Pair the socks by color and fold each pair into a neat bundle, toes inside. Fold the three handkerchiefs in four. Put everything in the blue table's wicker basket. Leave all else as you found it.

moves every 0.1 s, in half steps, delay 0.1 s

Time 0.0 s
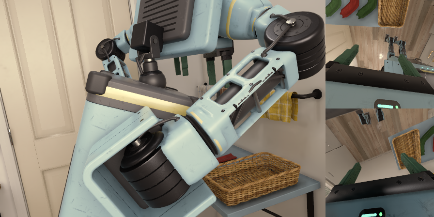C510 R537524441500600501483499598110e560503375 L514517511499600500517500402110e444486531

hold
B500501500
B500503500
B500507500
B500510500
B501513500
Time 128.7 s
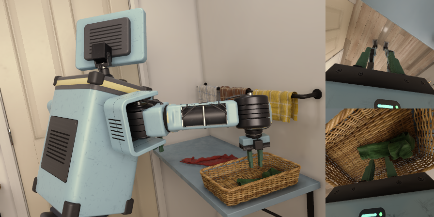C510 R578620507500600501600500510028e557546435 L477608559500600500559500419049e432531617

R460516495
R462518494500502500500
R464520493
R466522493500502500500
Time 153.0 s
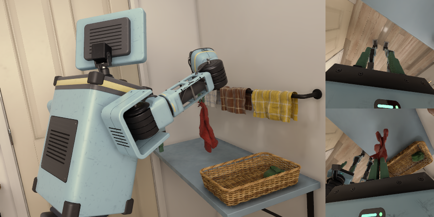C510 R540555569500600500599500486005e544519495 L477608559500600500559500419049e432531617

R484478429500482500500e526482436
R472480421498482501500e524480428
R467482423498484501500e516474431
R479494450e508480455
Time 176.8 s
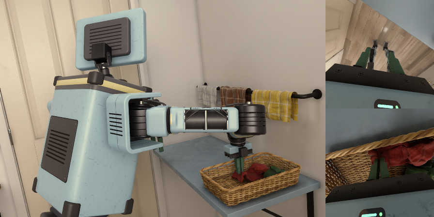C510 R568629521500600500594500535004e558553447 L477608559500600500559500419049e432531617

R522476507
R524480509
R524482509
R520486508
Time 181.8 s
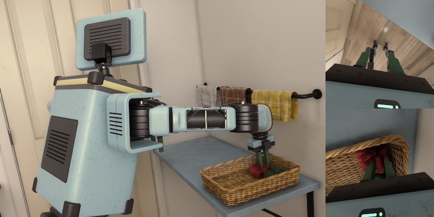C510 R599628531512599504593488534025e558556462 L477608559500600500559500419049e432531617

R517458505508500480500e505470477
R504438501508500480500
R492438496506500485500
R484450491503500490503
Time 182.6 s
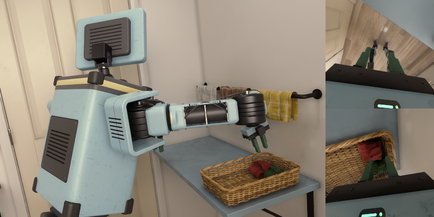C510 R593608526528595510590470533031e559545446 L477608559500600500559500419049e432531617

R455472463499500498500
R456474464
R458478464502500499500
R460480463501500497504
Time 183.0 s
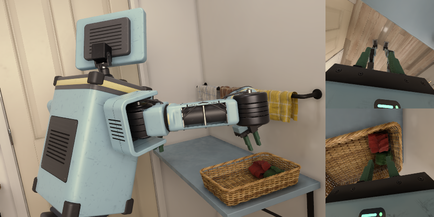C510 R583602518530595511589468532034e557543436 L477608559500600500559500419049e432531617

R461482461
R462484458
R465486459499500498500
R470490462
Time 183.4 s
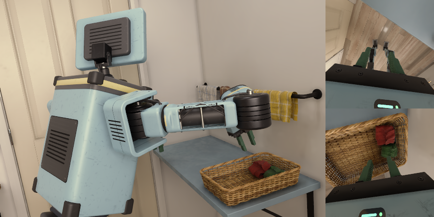C510 R575598509532594511589467532038e554543426 L477608559500600500559500419049e432531617

R475494471
R483496481500500500503
R492498490
hold
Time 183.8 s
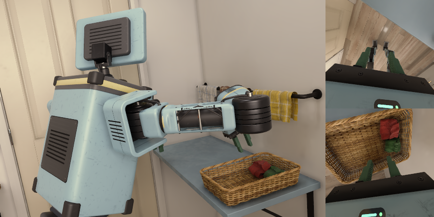C510 R571597505532594511588466532041e552543421 L477608559500600500559500419049e432531617

R500500500
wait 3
B500501496
B501505482
B502510465
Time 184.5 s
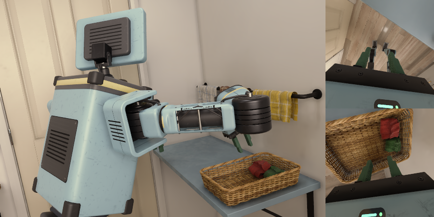C510 R571598503532594511589466531041e550543419 L478608559500600500558500419049e434531618

B502514450
B503517441
B503518439
B503516445
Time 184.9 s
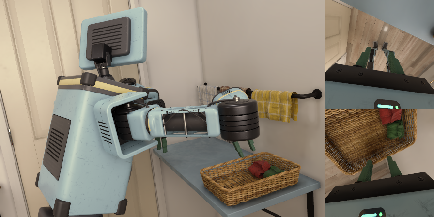C510 R567597486533594506592466517041e533543405 L484608555500600500545500411049e451531620

B502512456
B501507473
B500503490
hold
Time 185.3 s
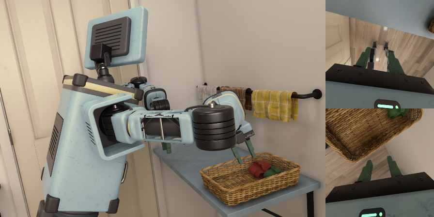C510 R563597473534594502594466507041e522543398 L488608552500600500534500406049e461531620

hold
hold
hold
L507500502496492501500
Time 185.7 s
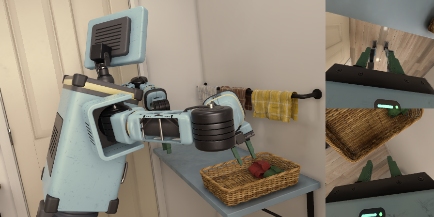C510 R563597474534594502594466507041e523543399 L488608552500600500534500406049e461531620

L515500506492484501500
L520500508490476501500
L526500508488470502500
L529500509486468503500
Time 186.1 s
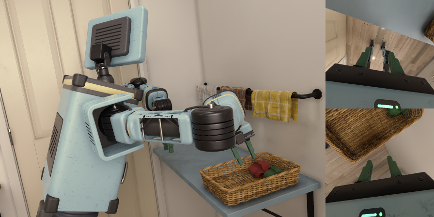C510 R563597474534594502594466507041e523543399 L492608553499600494547495412049e458533623

L529500509486466503500
L529498511485466501500
L529498511485468501497
L529500509485468501500
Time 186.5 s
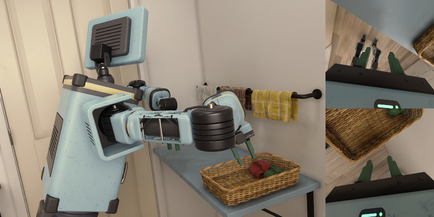C510 R563597474534594502594466507041e523543399 L498608555500599483568487428049e455537627

L529500509486468503500e489506510
L530498508486468503500
L531498510485466501500
L529500511485466501500
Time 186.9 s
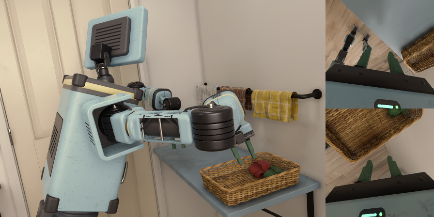C510 R563597473534594502594466507041e522543399 L505607557504596473584482449046e453539629

L531498510486468503500
L530498508486468503500
L530498508485468501497
L529498511485468501500
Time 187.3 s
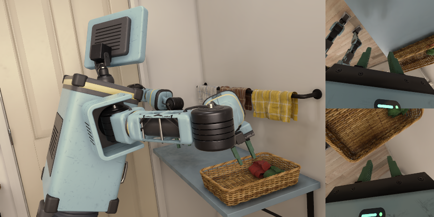C510 R563597474534594502594466507041e522543399 L511607559510593465594480473046e451542631

L530498513486466503500
L532498512486466503500
L531498510485468501500e495502504
L531498510485468501500
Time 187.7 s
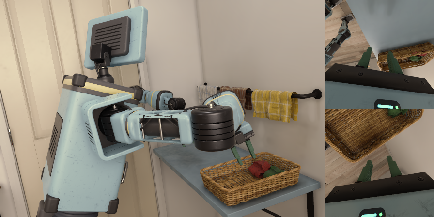C510 R563597474534594502594466507041e523543399 L518606561518589458598480500043e449544632

L532498512487468500500
L532498512488468502500
L532498512486466503497
L531498510485466501500
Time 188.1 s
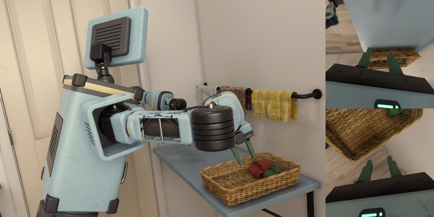C510 R563597474534594502594466507041e523543399 L525606564528585456595483526043e448545632

L532498512485468501500
L530498513487470500500
L525498510488474502500
L518498509490480501500
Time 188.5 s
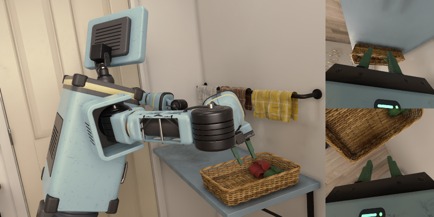C510 R563597474534594502594466507041e523543399 L532606567538581455586488550040e448547633

L515498506494486500500
L508500504498492501500
hold
hold
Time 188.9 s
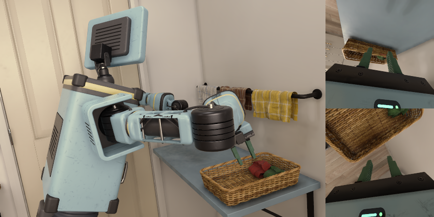C510 R563597474534594502594466507041e523543399 L535605568541579455581491558040e448547633

hold
L501500497499500498500
L506496494496500495500e500496500
L514488487491498493500e502498499
L524478479485496486500e502504499
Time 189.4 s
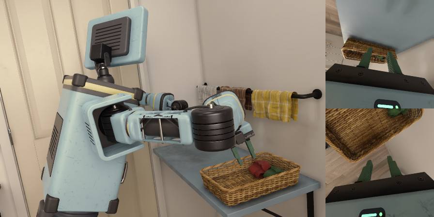C510 R563597474534594502594466507041e523543399 L536605567543577454581490558040e448547632

L533470474478494480500e500508500
L538458470472492476500e501510497
L542450468467490473500e501512497
L545442470464490470500e503514497
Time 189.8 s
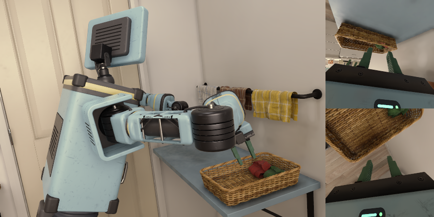C510 R563597474534594502594466507041e522543399 L543597561557561444576489564040e449548632

L545434476464488468500e505514496
L541428484464486468500e503514497
L533428491464488470500e501514497
L527430497466488469500e501514497
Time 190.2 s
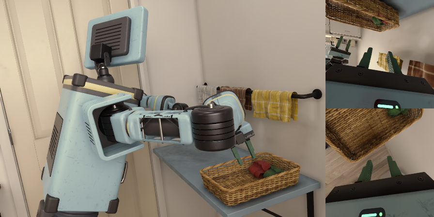C510 R563597474534594502594466507041e522543399 L552582556573529438567492574040e449551631

L523438505469488473500e501514497
L515448506473490478500
L511458509480492484500
L506472506487494488500e500506500
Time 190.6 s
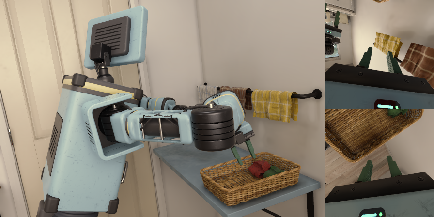C510 R563597474534594502594466507041e522543399 L557570557581502441559497581040e449554631

L504486505494496494500
L501494502
hold
hold
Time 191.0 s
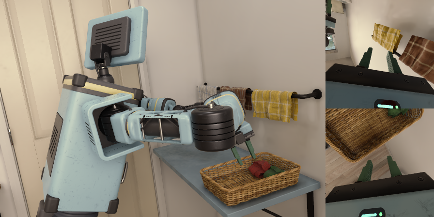C510 R563597474534594502594466507041e523543399 L558567558582496443557498582040e449554631

L501504508491498499500
L503506520482496498500
L504508530474494498500
L502508537468494499500
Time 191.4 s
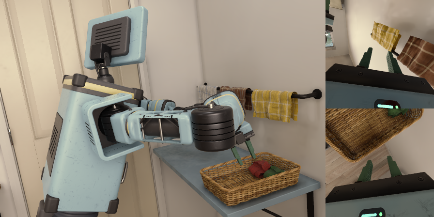C510 R563598474534594502594466507041e522543399 L558567561583490445555505583040e448559631

L503510539465492497500
L504512541465492497500
L504512541465492497500
L504512543465492497500
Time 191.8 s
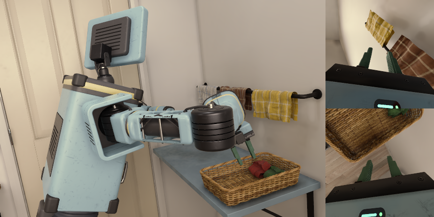C510 R563597474534594502594466507041e522543399 L559570570586476455551526582040e446567631

L504512543465492497500
L504510543465492495500
L504512541465492497500e499526490
L504512541465490497500e499524490
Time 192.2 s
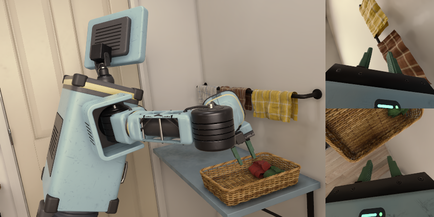C510 R563597474534594502594466507041e522543399 L560572579588463468547546575040e444574629

L504512541463490498500
L504514543463492498500
L505514545465492497500
L504514543465492497500
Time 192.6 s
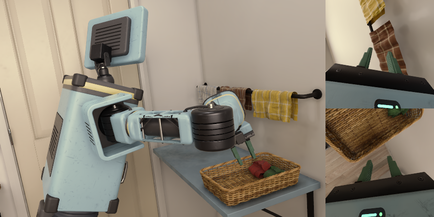C510 R563597474534594502594466507041e522543399 L561575589588456485543565563040e444579626

L504514541465492497500
L502514544465492497500
L503516546466490499500
L502514544465492497500
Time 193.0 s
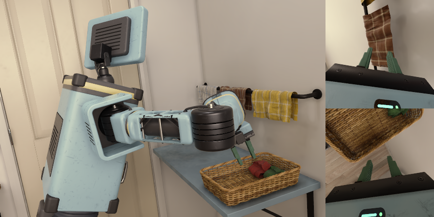C510 R563597474534594502594466507041e523543399 L561578598588452503541579546040e444585623

L502516544465492497500
L502516544465492497500
L503516539468492499500e503510490
L504514535472492499500
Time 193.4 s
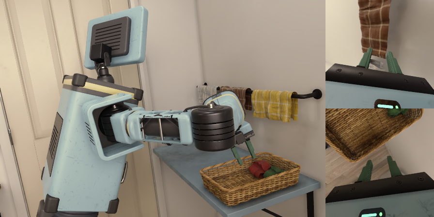C510 R563597474534594502594466507041e523543399 L562582608586454521540588527040e444588621

L503510527478494499500
L500508519483496500500
L500504511
hold
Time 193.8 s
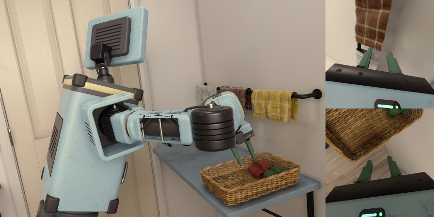C510 R563597474534594502594466507041e523543399 L562584613585458531540591514040e444590620

hold
hold
R501500502
R499502509503498501500
R498502520507498502500
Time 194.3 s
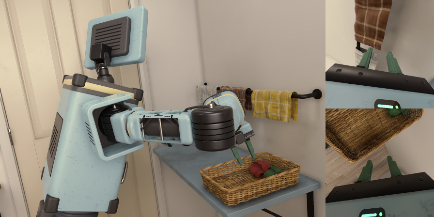C510 R563598474533594503594466507041e523543399 L562584613585458531540591514040e444590620

R497504535513496502500
R496504550518494504500
R494504563523492507500
R493500577530492507500e512500515
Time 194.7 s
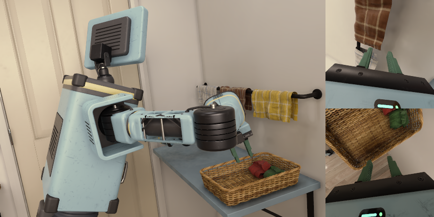C510 R562598485530594517595469507041e525544401 L562584613585458531540591514040e444590620

R488496589534492507500e515498518
R485490598539490510500e516502522
R483486603542490511500e517506524
R482474608546492511500e516504526 L500494500499500498500
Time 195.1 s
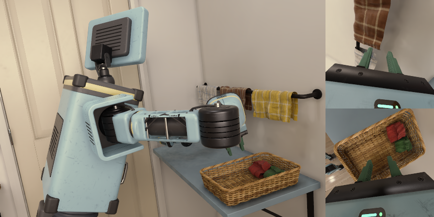C510 R559596506522587544596473505041e528544407 L562584613585458531540591515040e444590620

R479470611550494515500e517508530 L500502500
R481458610552496516500e517508530
R480452607552496516500e517512530
R482442601554498515500e516512528
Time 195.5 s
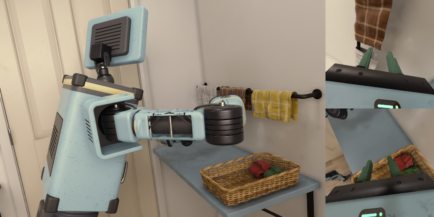C510 R555588530511566574599483501041e532546414 L562584613585458531540591514040e444590619

R486436594554500515500e516512533
R491434584552502516500e514512533
R496430573550504516500e512512530
R500434561548506517500e511514532
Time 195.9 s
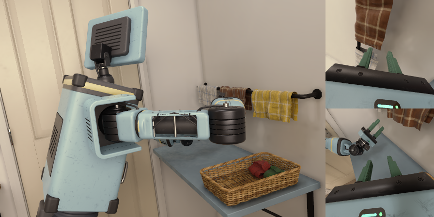C510 R553573548506534594600496496041e536548421 L562584613585457531540590514040e444590620

R503438552546506516500e510514528
R508438542541506515500e507510525
R509450533537506515500
R510452524532506512500
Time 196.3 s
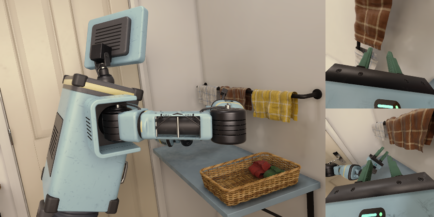C510 R554560558507504600599510492041e538551427 L562584613585457531540591514040e444590620

R510460518527506510500
R511470513522506507500
R509480507515506506500e503496509
R506486504510504505500e503494508
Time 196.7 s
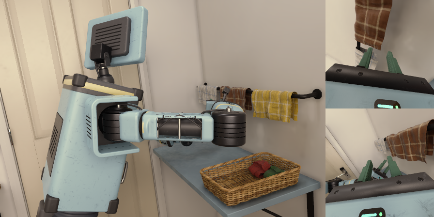C510 R556554561512488599598518490041e538553431 L562584613585457531540591514040e444590620

R501492502
R500498500
hold
hold
R505506502506504504500
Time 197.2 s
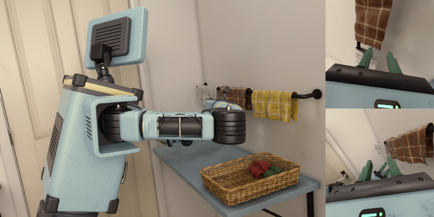C510 R556552561513486598598519490041e539552431 L562584613585457531540590514040e444590620

R510510505514506510500
R515516507520508514500
R520518508524512519503
R522522509524512521500
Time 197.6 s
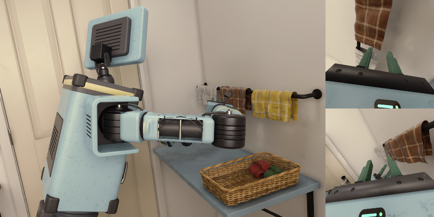C510 R559555562519476595595528488041e538559435 L562584613585457531540591514040e444590620

R522522507526512521500
R522522507526514521500e494542532
R522522507524514521503e495538534
R520522508524512521500e493540534
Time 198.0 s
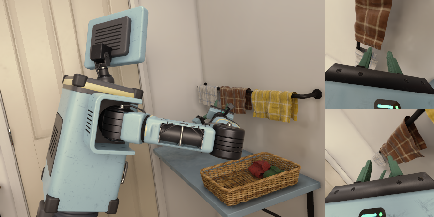C510 R564560564533463587588546486047e537569441 L562584613585457531540590514040e444590620

R522526507526512521500e490546537
R521522505526514521500e486544539
R521524505524514521503e484542539
R521524505524512521500e483540542
